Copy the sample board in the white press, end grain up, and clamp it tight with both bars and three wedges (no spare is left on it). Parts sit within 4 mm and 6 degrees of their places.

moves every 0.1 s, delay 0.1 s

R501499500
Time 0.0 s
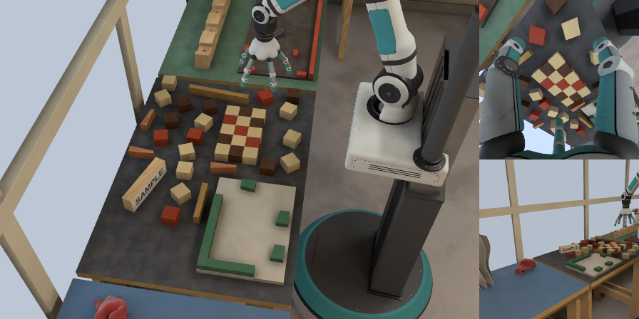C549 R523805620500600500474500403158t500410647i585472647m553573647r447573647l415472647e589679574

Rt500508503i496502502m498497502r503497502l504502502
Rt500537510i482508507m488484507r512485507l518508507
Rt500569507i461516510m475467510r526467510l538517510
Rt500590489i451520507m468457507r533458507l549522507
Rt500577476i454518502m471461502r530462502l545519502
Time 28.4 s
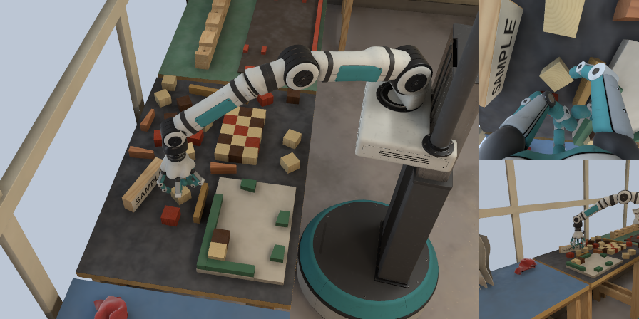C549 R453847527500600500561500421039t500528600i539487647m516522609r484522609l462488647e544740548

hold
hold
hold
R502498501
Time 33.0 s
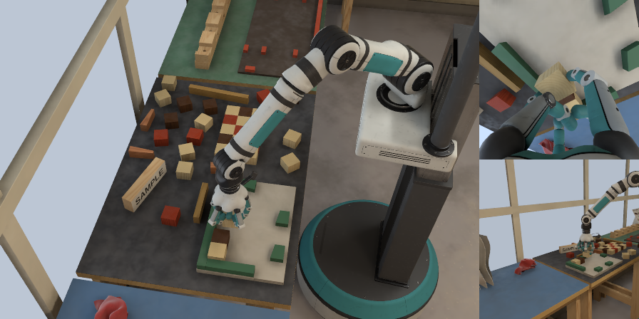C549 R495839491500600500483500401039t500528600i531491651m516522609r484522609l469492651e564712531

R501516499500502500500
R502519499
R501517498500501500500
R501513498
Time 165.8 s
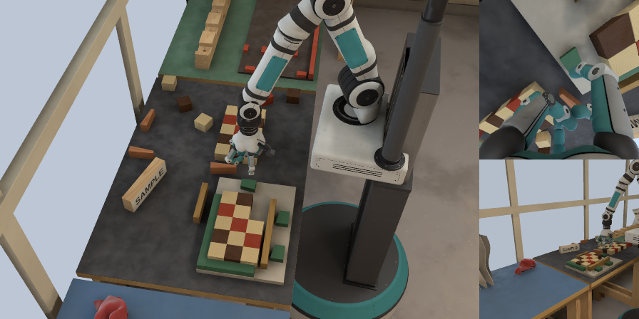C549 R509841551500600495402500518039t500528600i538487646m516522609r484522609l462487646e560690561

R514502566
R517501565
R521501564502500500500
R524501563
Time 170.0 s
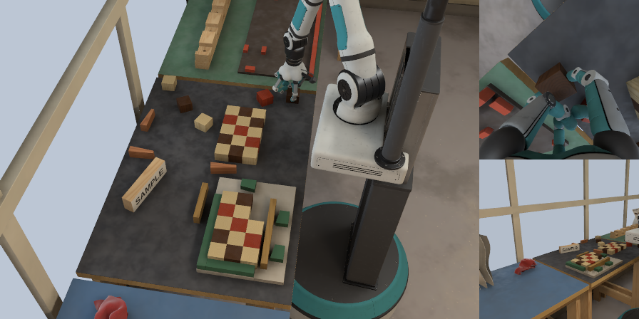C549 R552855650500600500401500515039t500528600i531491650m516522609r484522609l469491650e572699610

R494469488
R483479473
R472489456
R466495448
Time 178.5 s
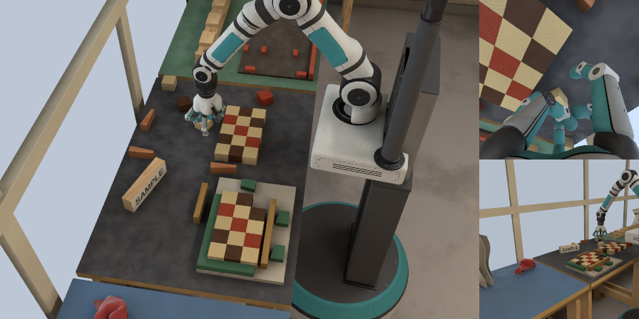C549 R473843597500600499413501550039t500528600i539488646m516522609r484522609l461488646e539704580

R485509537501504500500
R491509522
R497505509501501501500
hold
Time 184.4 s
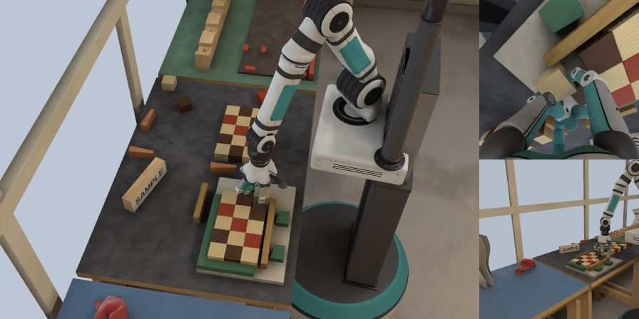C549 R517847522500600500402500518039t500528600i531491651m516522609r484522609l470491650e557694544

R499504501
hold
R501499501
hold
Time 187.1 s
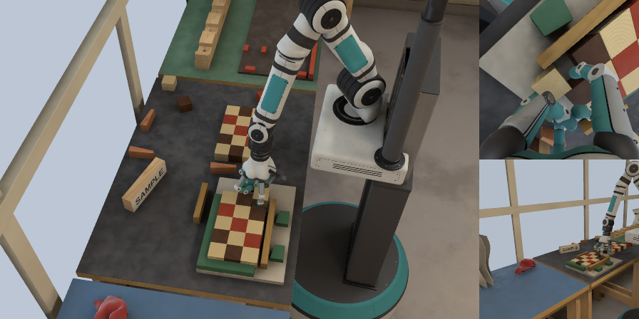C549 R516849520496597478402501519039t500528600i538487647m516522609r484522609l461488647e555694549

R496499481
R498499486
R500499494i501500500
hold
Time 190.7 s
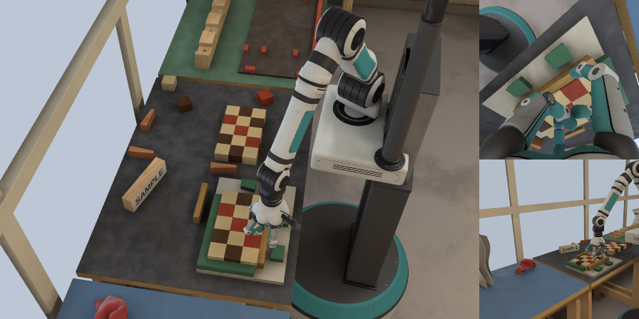C549 R524840477499600495402500519039t500528600i539487647m516522609r484522609l461489647e565696529

Ri508497500l492497500
Ri513496502l487495502
Ri513496501l487495502
Ri513496501l487495501
Ri513496500l487496500
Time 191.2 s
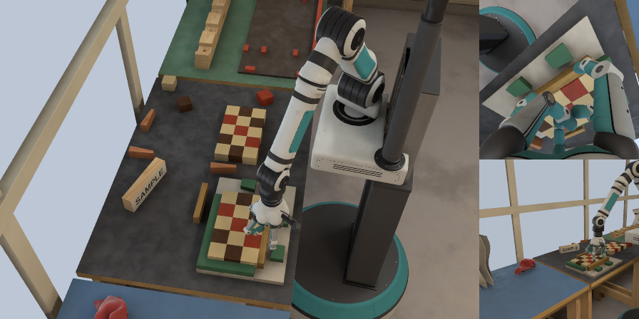C549 R524840477499600495402500519039t500528600i548485648m516522609r484522609l453485648e565696529

Ri513496499l487496500
Ri513496499l487496499
Ri512496498l487496498
Ri509497499l489497498
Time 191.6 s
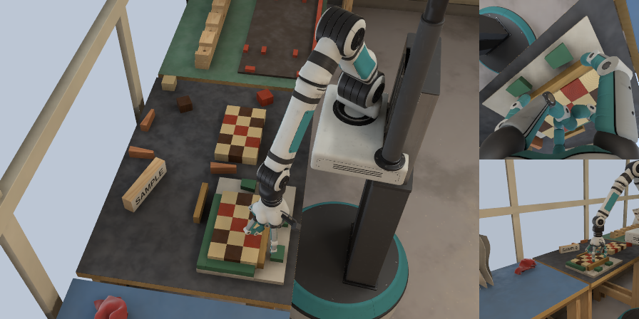C549 R524840477499600495402500519039t500528600i564479648m516522609r484522609l436479648e565696529

Ri507497499l492498499
Ri505498500l495498500
Ri505498500l496498500
Ri504499500l496498500
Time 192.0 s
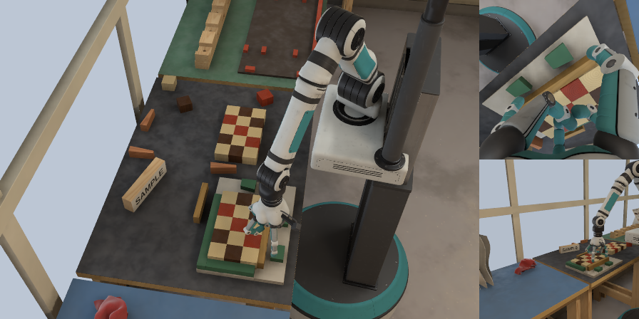C549 R524840477499600495402500519039t500528600i574476647m516522609r484522609l425476647e565696529

R500499501i504499500l496499500
R492499507i504499500l496499500
R481500514501500500500i505499499l495499499
R469502523i505498499l495498499
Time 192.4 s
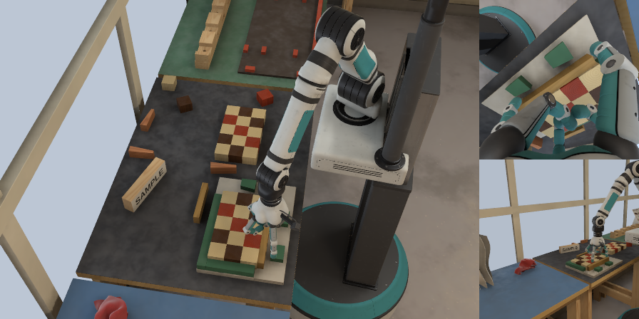C549 R523840477499600495402500518039t500528600i579474647m516522609r484522609l420474647e564697530

R459504530501499499500i505498499l495498499
R454504534i504498499l496499499
R453503534501500500500i504499499l496499499
R453503534502500501500i504499499l496499499
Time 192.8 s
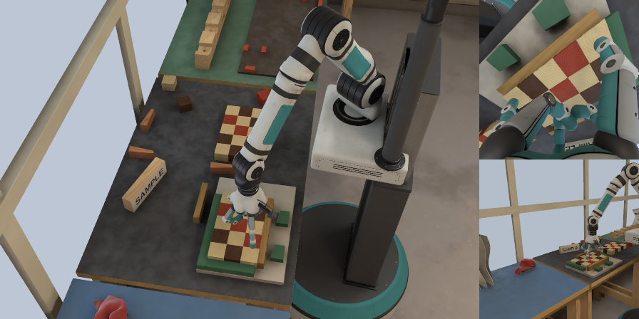C549 R508841488500600496402501518039t500528600i586472646m516522609r484522609l414472646e555699533

R453503534
R453503535
R453503535502499500500
R454504534
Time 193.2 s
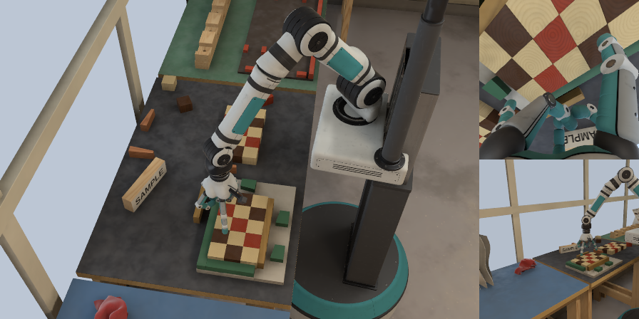C549 R484843505500600497402501518039t500528600i590471644m516522609r484522609l409471644e544704539

R456505532
R466507525501500501500
R480510516
R491507507
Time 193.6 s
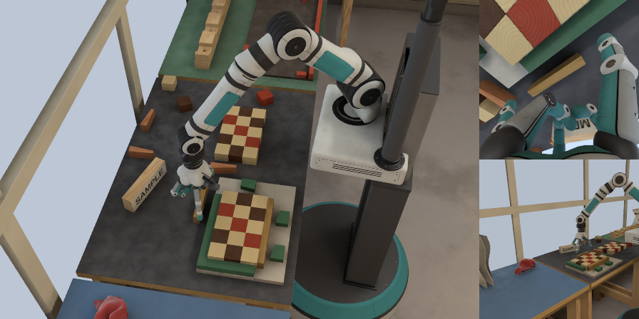C549 R467845518501600499401501517039t500528600i590471644m516522609r484522609l409471644e534711544

hold
hold
hold
R501499501
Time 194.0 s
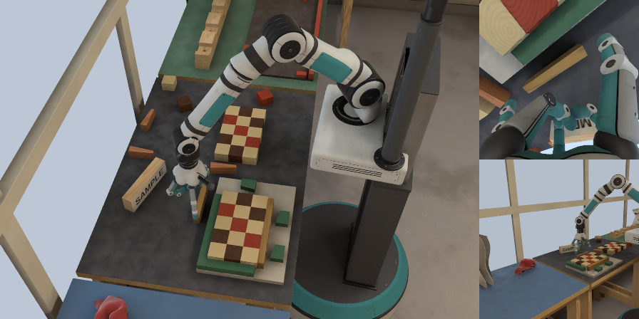C549 R463848521500600500401500517039t500528600i590471644m516522609r484522609l409471644e532713544

hold
R501503501
R501512501
R501518501
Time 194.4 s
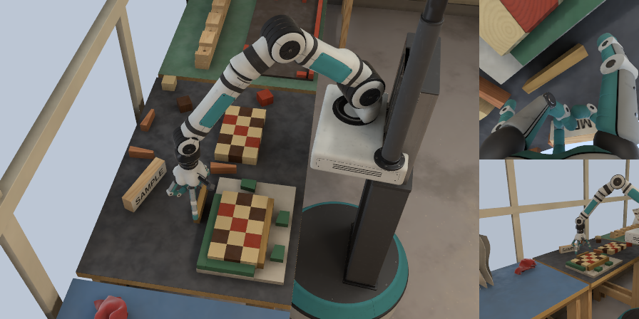C549 R463849521500600500401500517039t500528600i590471644m516522609r484522609l409471644e531713544

R500519501
R501515501
R502507501
hold
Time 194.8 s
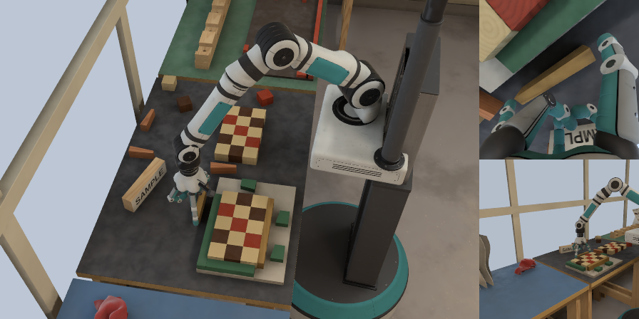C549 R463857521501600500401501517039t500528600i590471644m516522609r484522609l409471644e528718543

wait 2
Ri497501502l504501502
Ri494502502l506502502
hold
Rl504501501
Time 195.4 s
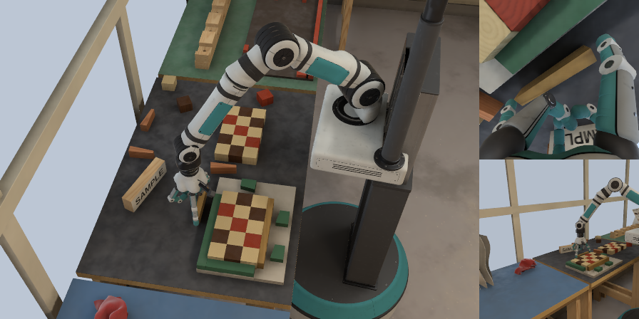C549 R463857521500600500401500517039t500528600i588471646m516522609r484522609l412472646e528718543

Ri496501501l505501501
Ri495501501l505501501
Ri495501501l505502501
Ri496502501l504502501
Ri496502500l504502500
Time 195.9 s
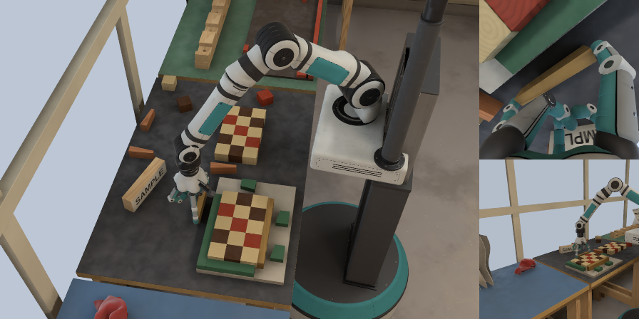C549 R463857521500600500401500517039t500528600i581473647m516522609r484522609l419473647e528718543

Ri496502500l504501500
Ri496501500l505501500
Ri493501501l507501501
Ri491501502l510501502
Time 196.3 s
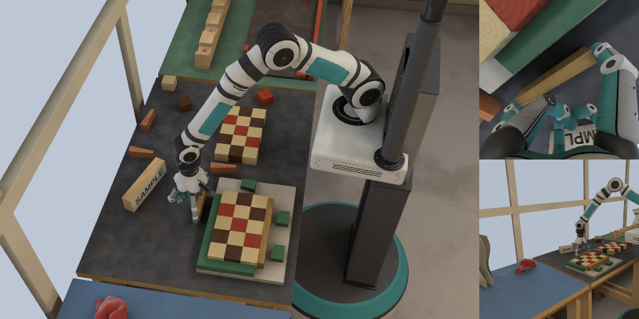C549 R463857521500600500401500517039t500528600i579475647m516522609r484522609l422475647e528718543

Rl512502502
Rl513502502
hold
R501498501
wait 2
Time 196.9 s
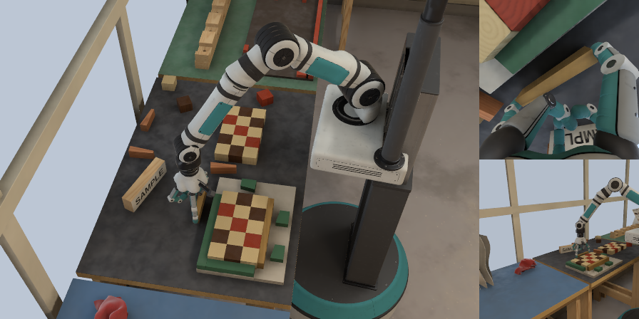C549 R463857521500600500401500517039t500528600i579475647m516522609r484522609l424476647e528718543

hold
R501483500
R502468500
R507461501500495500500
R513463501500488500500
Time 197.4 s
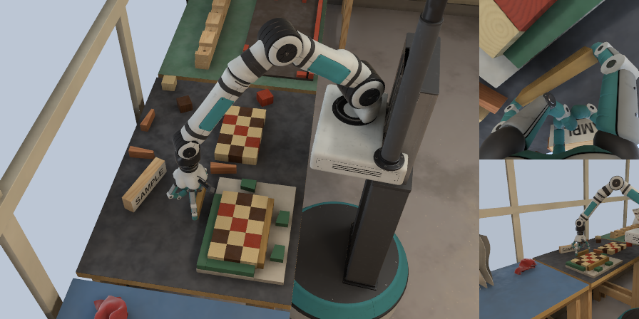C549 R463852521500600500401500517039t500528600i579475647m516522609r484522609l424476647e531714544

R525472501500475500500
R537483501500462500500
R543491500500456500500
R544493501501455499500
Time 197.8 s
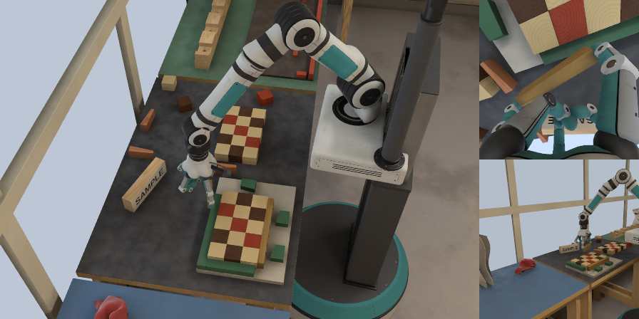C549 R473838521500600500402499480039t500528600i579475647m516522609r484522609l424476647e542703546

R544495501501455499500
R543495501500456499500
R543496501500456499500
R541498501500457499500
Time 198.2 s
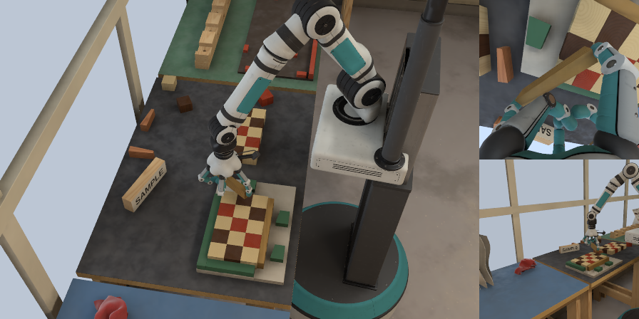C549 R490837521500600500431500428039t500528600i579475647m516522609r484522609l424476647e553696547

R532507502500468499500
R520514501500480500500
R509511501500491499500
hold
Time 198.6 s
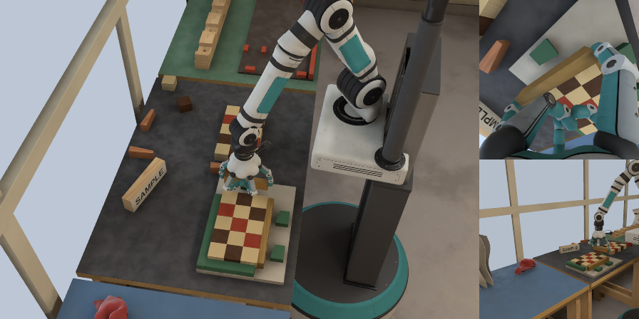C549 R505838521500600501478501402039t500528600i579475647m516522609r484522609l424476647e558693547

R501499501
hold
R501501500
R500510500
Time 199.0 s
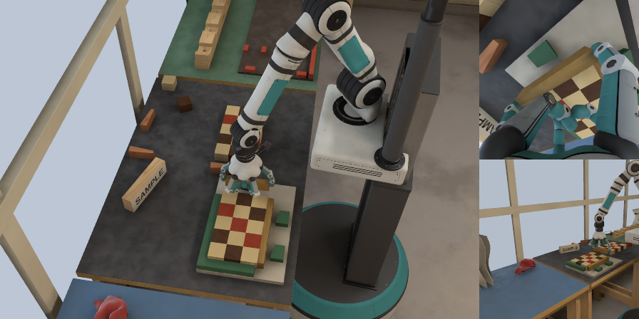C549 R506840521501600501483501401039t500528600i579475647m516522609r484522609l424476647e557693547

R500519501
R500524501
R499522499
R499514496
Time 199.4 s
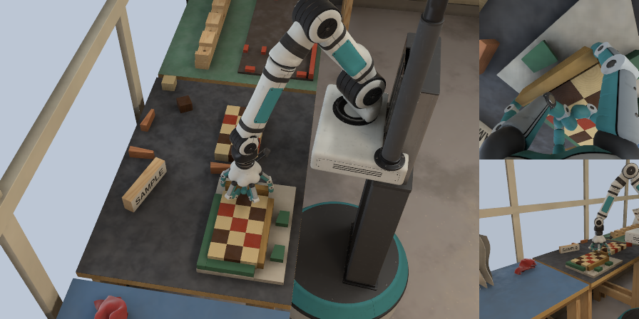C549 R506848521501600501483501401039t500528600i579475647m516522609r484522609l424476647e552697544

R500507494
R500502493
R500500494
hold
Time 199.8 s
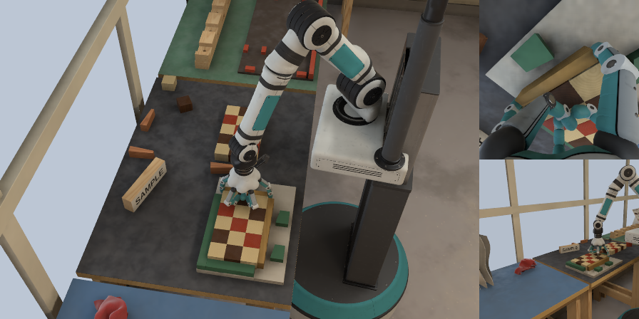C549 R505853518501600501483501401039t500528600i579475647m516522609r484522609l424476647e548700541

hold
hold
Ri505498499l496499500
hold
Ri506498499l495499500
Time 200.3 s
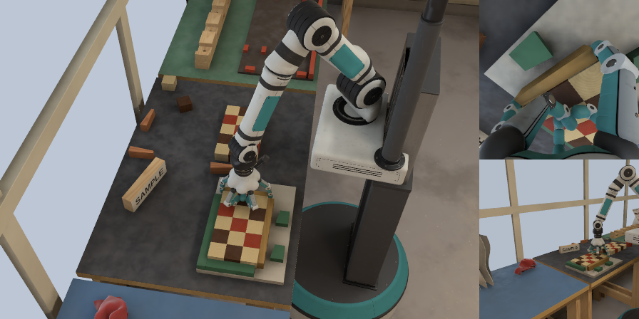C549 R505853518501600501483501401039t500528600i582473646m516522609r484522609l422474647e548700541

Ri505499499l495498499
Ri504499499l495498499
Ri504499499l495499499
R501499500l495499499
Rl495499498
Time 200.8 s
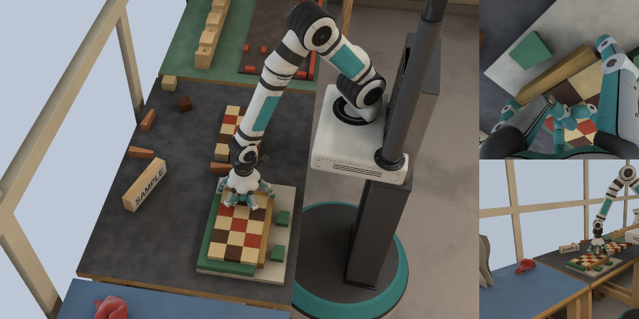C549 R505853517501600501483501401039t500528600i589471644m516522609r484522609l414472646e548700541

Rl496499499
hold
hold
R501486501
R501473501
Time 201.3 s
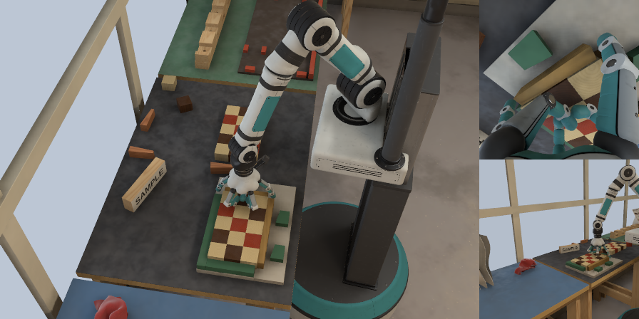C549 R505853517501600501483501401039t500528600i590470644m516522609r484522609l409471644e548700540

R502470501
R502474501
R501484501
hold
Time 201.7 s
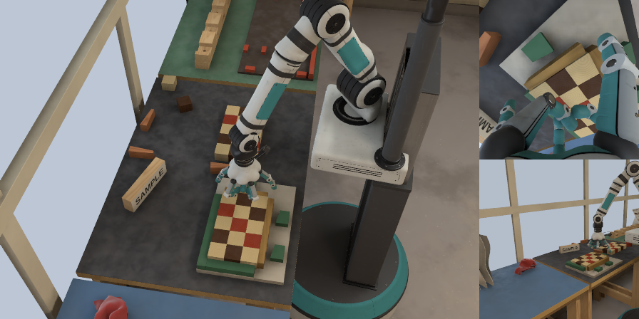C549 R505841517501600501483501401039t500528600i590470644m516522609r484522609l410471644e556694545

hold
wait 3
Ri495502502l503501501
Ri492503503l506502502
Ri492503503l506502502
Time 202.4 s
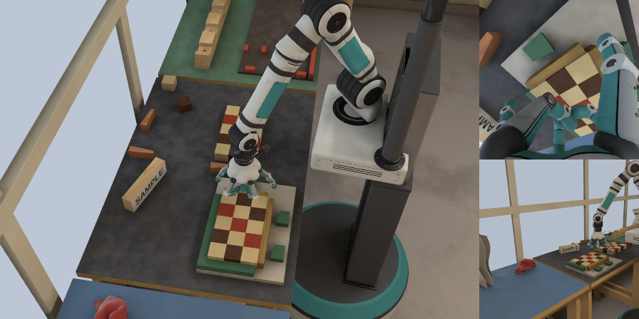C549 R505840517501600501483501401039t500528600i589471644m516522609r484522609l410471645e557694545

Ri493502502l506502502
Ri495502501l506502502
Ri495502501l505502501
Ri495502501l504501501
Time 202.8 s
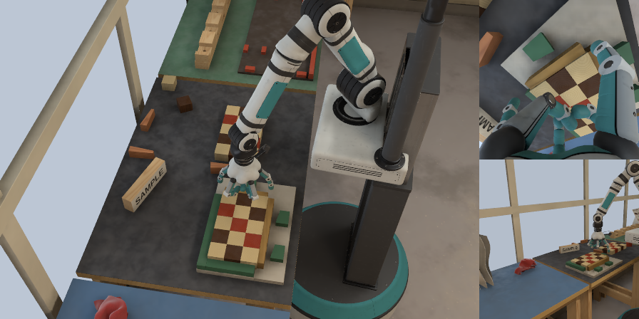C549 R505840517501600501483501401039t500528600i580474647m516522609r484522609l417473647e557694545

Ri495501500l504501500
Ri496501500l504501500
Ri496501500l504501500
Ri496502500l504502500
Ri496502500l505502500
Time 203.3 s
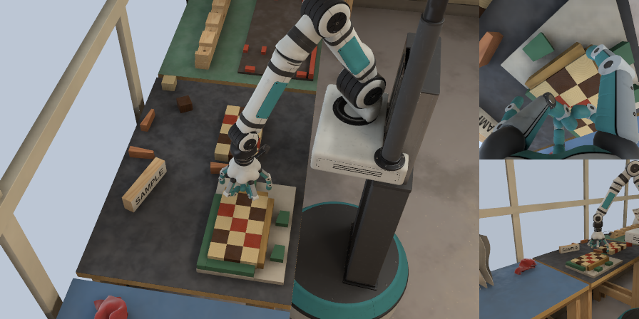C549 R505840517501600501483501401039t500528600i572476648m516522609r484522609l426476648e557694545

R500499502500499500500i496501500l505502500
R494500513500498500500i496501500l505501500
R487502526500497500500i496501499l505501500
R479504540499495501500i496501499l504501499
R474505550499493501500i496501499l504502499
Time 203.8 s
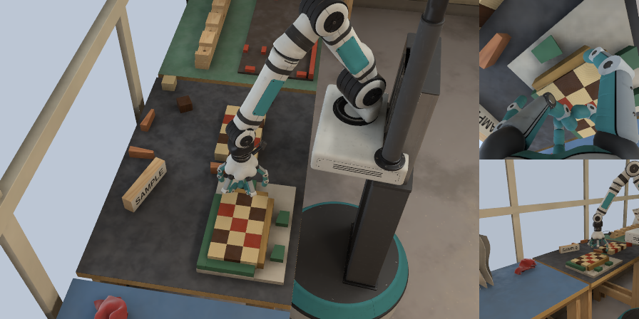C549 R502841523501600501486501401039t500528600i567478648m516522609r484522609l432478648e555694547

R472506554500492501500i496501499l504502499
R474507552501493501500l503501499
R481510539501495501500
R488511524500496501500l501500500
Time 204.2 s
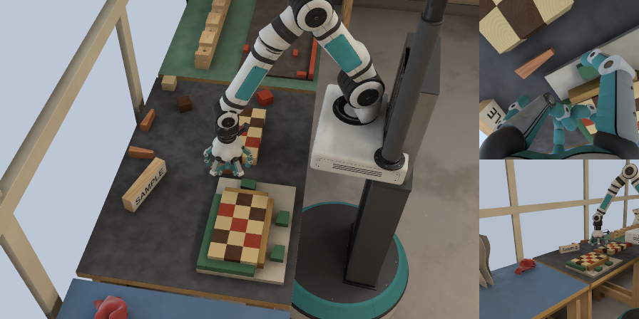C549 R492843542501600499495500400039t500528600i563479647m516522609r484522609l436479647e548697556

R495507511
R500502504
hold
hold
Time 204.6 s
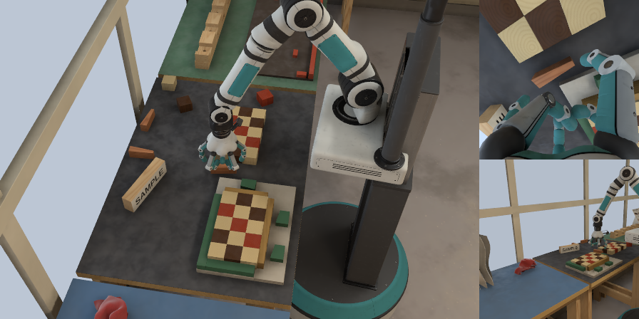C549 R487847552500600499500499400039t500528600i562480646m516522609r484522609l438480647e544699559

R500508501
R500517500
R501520500
R501517500
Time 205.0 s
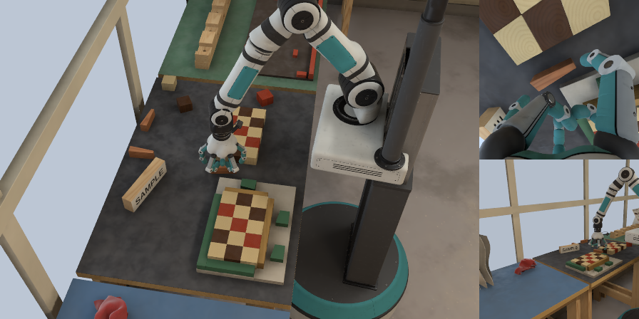C549 R487851552500600500500500400039t500528600i562480646m516522609r484522609l438480647e541702559

R501509501
hold
hold
hold
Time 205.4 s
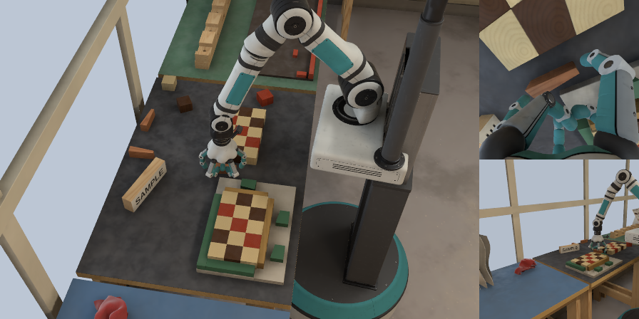C549 R487856551500600500500500400039t500528600i562480646m516522609r484522609l438480647e537704558

Ri489504500l510503500
Ri488504500l513504500
Ri489504500l512504500
Ri490503500l510503500
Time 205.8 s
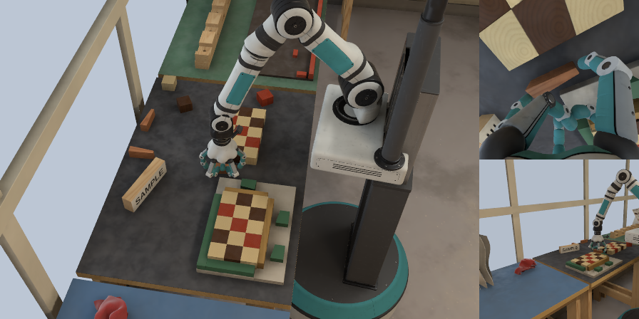C549 R487856551500600500500500400039t500528600i557481646m516522609r484522609l442481647e538704558

Ri491503500l510503500
Ri491503500l510503500
Ri491502500
hold
